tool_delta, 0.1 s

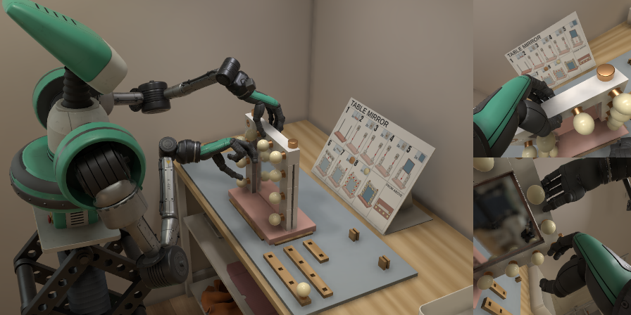R 9 772 1312, 74 62 -26, 66 -60 44, 46, tips 15 17 125, 24 77 125, 6 77 126, -10 40 66, -21 39 60. L 80 725 1437, 8 98 -18, -91 -1 -42, 30, tips 16 -28 123, 21 -73 126, 4 -74 127, -12 -75 122, -27 -74 109. Base. Camera 1026, -1 49 87, 100 2 0

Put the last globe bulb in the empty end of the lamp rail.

R467471548528503490501t500500500i500500501r500500500l501500499 L500499501500500500485t503469488i499519495m500510497r500502500l500502500
